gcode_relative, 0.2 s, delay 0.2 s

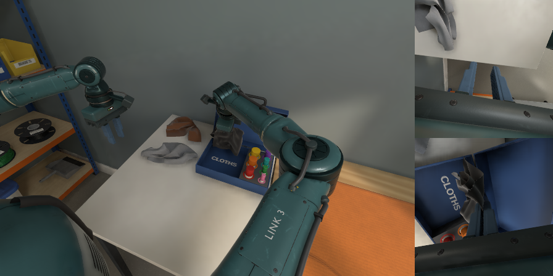R 670 -123 162, 50 -2 -87, 87 -1 50, 2. L 444 191 185, 0 -9 -100, -99 11 -1, 26. Base. Camera 78 -235 605, 73 24 -64, 35 -93 5

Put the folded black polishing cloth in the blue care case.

T1 G91 G1 X7.7 Y-1.4 Z-2.9 A0.0 B-2.4 C0.5 S0.0
